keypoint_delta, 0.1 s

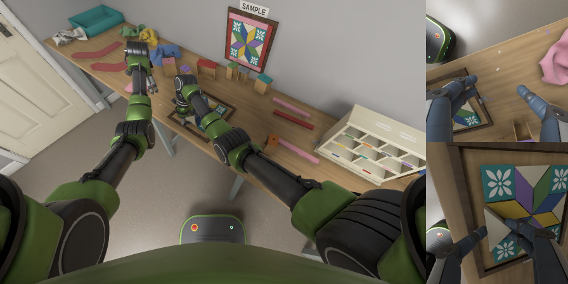R -114 697 543, 17 96 24, 57 -29 77, 28, tips 0 -23 145, 12 22 146, -12 22 146. L -324 600 684, 0 100 0, -48 0 88, 67, tips 0 43 145, 12 -41 147, -12 -41 147. Base. Head 0 60. Camera 747, 0 87 50, 100 0 0

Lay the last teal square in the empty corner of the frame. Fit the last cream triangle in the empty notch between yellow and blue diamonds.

R499501500508496512491504490t500509497i500493498m500492497 L500500500498500504503500496t500499500i500500500m500500500 B500500500 E501500
